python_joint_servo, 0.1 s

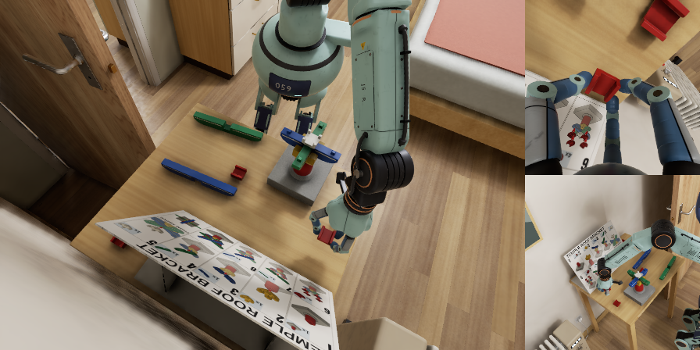R joints -21 43 79 -13 42 -47, 575 202 66, 16 -4 -99, 23 97 0, 30, tips 0 -37 147, 13 8 147, -14 8 146. Torso joints 242. Camera 822 60 709, -49 -8 -87, -24 97 5
arm.servo_j([-0.364, 0.746, 1.375, -0.232, 0.740, -0.822])
arm.gripper.move(0.030)
arm.move_thumb(0.000, -0.037, 0.147)
arm.move_index(0.013, 0.008, 0.147)
arm.move_middle(-0.014, 0.008, 0.146)
torso.move(0.242)

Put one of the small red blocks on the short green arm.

arm.servo_j([-0.363, 0.729, 1.376, -0.228, 0.755, -0.828])
arm.gripper.move(0.015)
arm.move_thumb(0.000, -0.026, 0.144)
arm.move_index(0.011, 0.001, 0.145)
arm.move_middle(-0.011, 0.001, 0.144)
